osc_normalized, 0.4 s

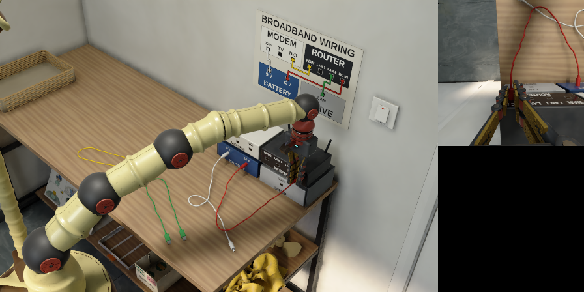R 826 -37 132, -1 -1 -100, -35 94 0, 11. Camera 25 -1048 1277, 36 69 -62, 89 -45 0

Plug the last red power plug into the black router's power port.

[-0.019, -0.007, -0.012, -0.004, 0.010, 0.003, 1.00]
